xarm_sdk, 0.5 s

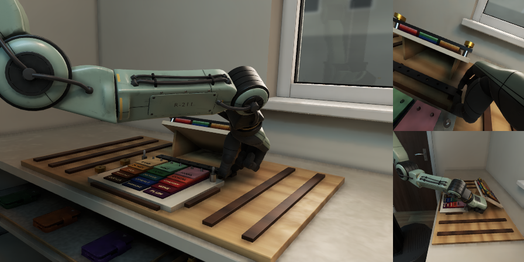R 564 -382 26, 10 30 -95, 95 -31 0, 7, tips 23 37 129, 24 74 131, 8 52 79, -14 50 71. Camera -167 -533 277, 93 31 -20, 32 -95 3
arm.set_servo_cartesian([564.1, -382.4, 25.5, 179.8, -18.3, 72.1])
arm.set_gripper_position(54)
arm.move_thumb(22.6, 36.5, 128.9)
arm.move_index(24.0, 73.9, 130.7)
arm.move_middle(8.1, 51.8, 78.5)
arm.move_ring(-13.5, 49.6, 70.6)

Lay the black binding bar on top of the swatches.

arm.set_servo_cartesian([552.0, -419.6, 27.7, 179.7, -17.0, 72.1])
arm.set_gripper_position(0)
arm.move_thumb(23.4, 45.1, 125.2)
arm.move_index(25.4, 65.5, 126.8)
arm.move_middle(8.1, 52.8, 76.3)
arm.move_ring(-13.5, 50.9, 67.8)
